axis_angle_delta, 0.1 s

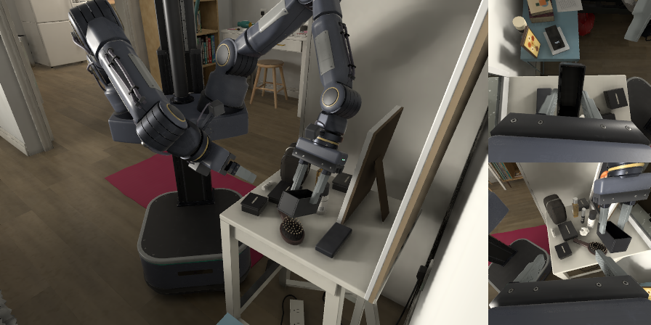R 501 158 813, -42 59 -68, 81 58 0, 101. L 545 317 757, 27 -36 -89, -78 -63 2, 44. Camera 1126 121 1190, -86 8 -50, 10 99 -1

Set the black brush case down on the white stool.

right position: -2.5 -1.9 0.0; rotation: -0.12 0.32 0.94 0.2; gripper: 11.0
left position: 3.9 3.0 -1.1; rotation: 0.77 0.60 0.22 9.0; gripper: 3.4
